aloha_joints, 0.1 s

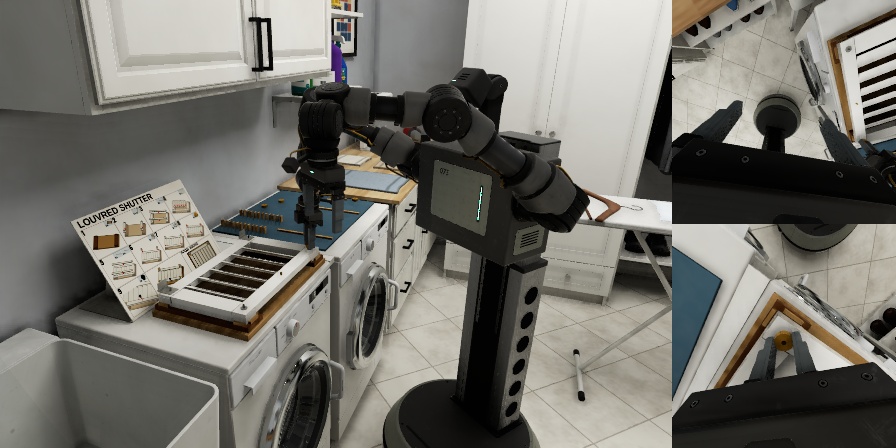R joints -51 135 40 127 -58 10 168, 426 -343 85, 1 0 -100, 9 100 0, 23. L joints 133 -16 -147 46 -74 76 141, 606 60 335, 0 0 -100, 0 -100 0, 110. Torso joints 690. Base. Camera 1072 879 692, -48 -79 -37, -85 52 0
[2.317, -0.281, -2.570, 0.809, -1.287, 1.319, 2.452, 1.00, -0.885, 2.365, 0.690, 2.213, -1.012, 0.167, 2.929, 0.21, 0.690, 0.000, 0.000, 0.000]

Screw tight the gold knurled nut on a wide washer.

[2.318, -0.281, -2.568, 0.810, -1.288, 1.318, 2.452, 1.00, -0.882, 2.363, 0.685, 2.216, -1.006, 0.167, 2.818, 0.15, 0.690, 0.000, 0.000, 0.000]
